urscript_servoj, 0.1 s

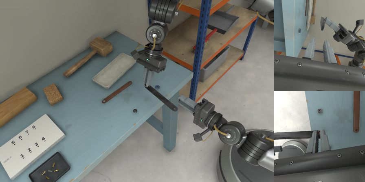R joints -35 115 19 112 -45 2 -64, 499 -497 123, 37 8 -92, 22 -98 0, 7. L joints 44 -11 -76 74 -8 -1 -50, 443 -349 96, 14 -99 0, 0 0 100, 22. Torso joints 691. Camera 813 -11 751, -31 -57 -76, -81 58 -11
servoj([-0.6153, 2.0028, 0.3291, 1.9496, -0.7789, 0.0399, -1.1191]) # right
rq_move(238) # right
servoj([0.7623, -0.1983, -1.3206, 1.2842, -0.1360, -0.0128, -0.8727]) # left
rq_move(205) # left
set_torso([0.691])

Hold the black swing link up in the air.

servoj([-0.6140, 2.0017, 0.3291, 1.9476, -0.7790, 0.0435, -1.1199]) # right
rq_move(255) # right
servoj([0.7834, -0.2126, -1.3102, 1.2274, -0.1465, 0.0266, -0.8645]) # left
